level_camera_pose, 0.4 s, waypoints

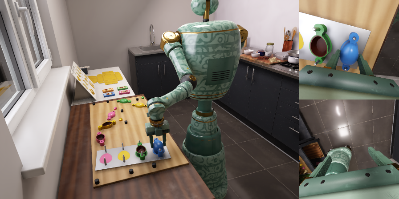R 503 591 1857, 0 100 0, 96 0 27, 110. L 2 637 877, 0 100 0, 98 0 18, 51. Base. Camera 695, -3 40 91, 100 6 0
R626648714500600500596500527110 L500659469500600500598500518051 B500500500

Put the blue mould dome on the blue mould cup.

L500660469500600500598500518062
